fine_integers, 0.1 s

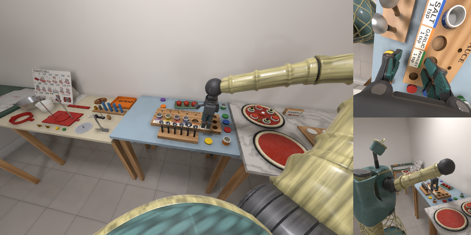R 531 -412 94, 1 1 -100, 82 -57 0, 58. Base. Head -24 41. Camera 125 -36 591, 69 -31 -66, -41 -91 0
53088,-41216,9417,-27775,-14607,-222,5802,0,0,0,-4202,7202

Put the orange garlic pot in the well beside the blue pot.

51969,-41867,9269,-27799,-14615,-25,5802,-13,0,-6,-4192,7198
